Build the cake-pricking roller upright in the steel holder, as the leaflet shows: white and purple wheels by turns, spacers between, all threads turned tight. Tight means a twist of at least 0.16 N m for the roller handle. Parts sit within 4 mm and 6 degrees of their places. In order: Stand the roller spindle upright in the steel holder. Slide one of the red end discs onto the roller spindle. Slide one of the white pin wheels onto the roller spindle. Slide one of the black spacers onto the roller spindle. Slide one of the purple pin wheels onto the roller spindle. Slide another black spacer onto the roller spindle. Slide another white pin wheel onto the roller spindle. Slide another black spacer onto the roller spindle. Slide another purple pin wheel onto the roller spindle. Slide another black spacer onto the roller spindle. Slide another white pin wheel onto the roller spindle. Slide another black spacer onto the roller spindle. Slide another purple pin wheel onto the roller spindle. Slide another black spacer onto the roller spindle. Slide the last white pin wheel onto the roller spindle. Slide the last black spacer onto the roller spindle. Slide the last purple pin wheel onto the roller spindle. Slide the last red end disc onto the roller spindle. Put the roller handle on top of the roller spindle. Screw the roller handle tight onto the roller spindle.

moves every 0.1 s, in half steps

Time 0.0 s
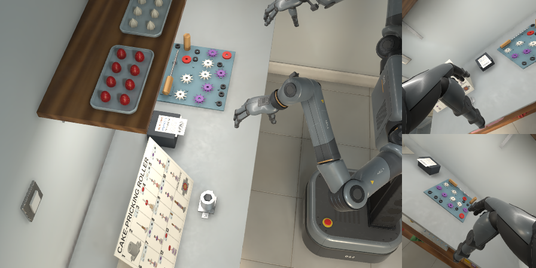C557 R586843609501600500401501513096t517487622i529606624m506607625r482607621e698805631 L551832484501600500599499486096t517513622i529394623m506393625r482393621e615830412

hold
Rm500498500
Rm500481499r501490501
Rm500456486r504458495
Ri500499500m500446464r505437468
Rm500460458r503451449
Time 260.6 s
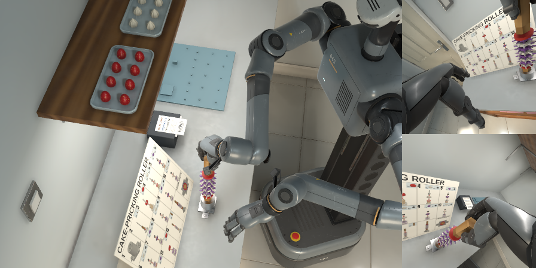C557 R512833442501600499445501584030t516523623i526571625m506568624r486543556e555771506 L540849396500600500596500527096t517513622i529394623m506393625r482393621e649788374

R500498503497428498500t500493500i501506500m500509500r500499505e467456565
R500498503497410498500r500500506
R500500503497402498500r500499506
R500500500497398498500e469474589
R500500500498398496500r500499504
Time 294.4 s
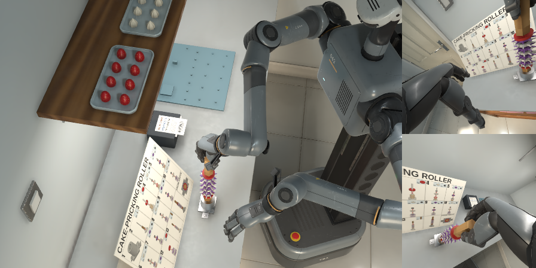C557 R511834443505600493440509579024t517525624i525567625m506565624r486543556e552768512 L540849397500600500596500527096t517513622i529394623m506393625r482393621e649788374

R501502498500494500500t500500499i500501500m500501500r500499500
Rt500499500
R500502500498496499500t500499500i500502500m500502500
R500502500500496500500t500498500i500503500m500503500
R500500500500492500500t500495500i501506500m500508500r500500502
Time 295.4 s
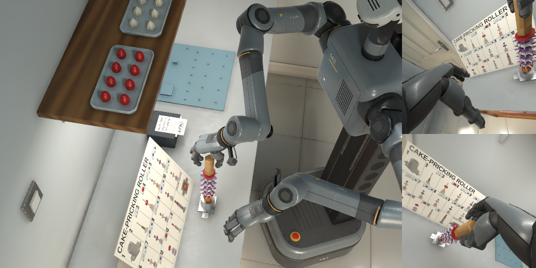C557 R511834442509600499403509521042t516518623i526576625m506576625r487541565e546763525 L540849397500600500596500527096t517513622i529394623m506393625r482393621e649788374

R502498501500392500500
R503498500498392499500
R503500500498392499500e483508572
R500500500497394500500
R499500502498398499500
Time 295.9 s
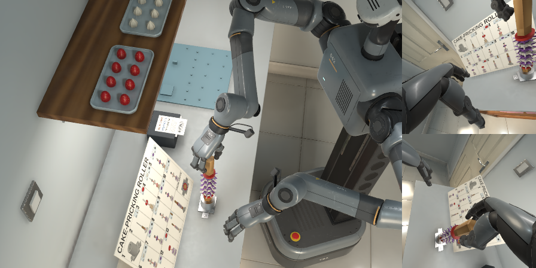C557 R512834443506600507430509429042t516518623i526576625m506576625r487541566e541763544 L540849397500600500596500527096t517513622i529394623m506393625r482393621e649788374

R499498502500404500500
R497498500500408500500
R498500499498412499500
R500500500498410499500e487576488
R500500503500410500500t501501500i500499500e492580474
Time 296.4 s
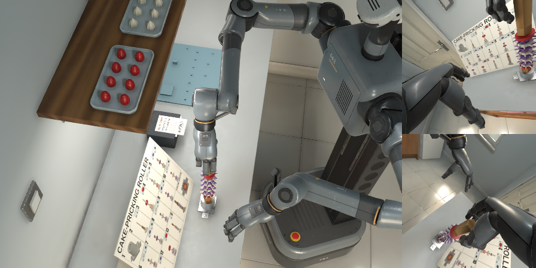C557 R512834443500600509508509401042t516518623i526576625m506576625r487541566e538776547 L540849397500600500596500527096t517513622i529394623m506393625r482393621e649788374

R499502504500416500500t501506500i500497500m500497500
R500500500499432502500t500503500i500497500
R501500498499460502500t500504500i499495500m500495500
Rt500504500i500495500m500495500
Ri499495500m500495500
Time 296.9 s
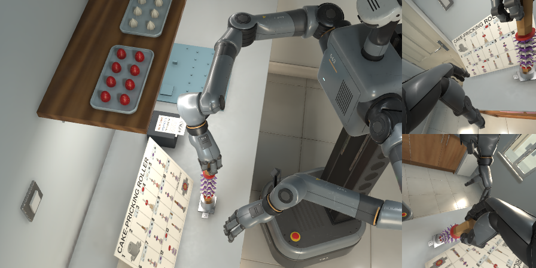C557 R512834443496600508546509412030t517523624i526570625m506570625r487541566e538784539 L540849397500600500596500527096t517513622i529394623m506393625r482393621e649788374

Rt500504500i499495500m500495500
Rt500504500i499494500m500495500
Rt500504500i500500499m500495500
Rt500501500i500498500m500499500
Rt500507498i500495499m500498499r500500499
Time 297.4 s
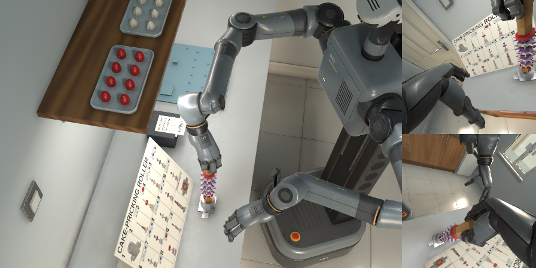C557 R512834443496600508546509412025t517525624i525567625m506566625r487541566e538784539 L540849397500600500596500527096t517513622i529394623m506393625r482393621e649788374

Rt501511497i499492498m500496498r500500497
R499500502500506500500
R499498502500528500500t501511497i499492498m500495498r500500497
R500498500500554500500r500500497
R500498500500576500500t502511497
